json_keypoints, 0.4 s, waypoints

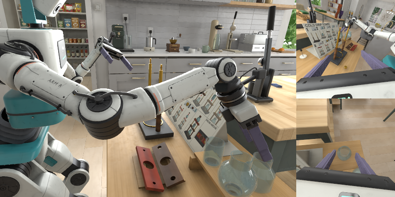R 687 -477 142, 52 -19 -84, -35 -94 0, 80. L 404 176 271, 26 -89 -37, -83 -41 39, 128. Base. Camera 246 -810 448, 29 89 -35, 95 -30 3
{"right": {"points": [625.4, -454.6, 242.7, 704.5, -430.1, 142.5, 669.9, -524.2, 142.3]}, "left": {"points": [372.2, 283.0, 316.2, 342.4, 146.2, 299.9, 464.9, 206.4, 242.7]}, "base": [0.0, 0.0, 0.000]}

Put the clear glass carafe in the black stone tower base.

{"right": {"points": [650.1, -459.0, 200.5, 729.1, -434.4, 100.2, 694.6, -528.5, 100.0]}, "left": {"points": [372.3, 283.0, 316.2, 342.5, 146.1, 299.9, 465.0, 206.3, 242.6]}, "base": [-0.1, 0.0, 0.000]}
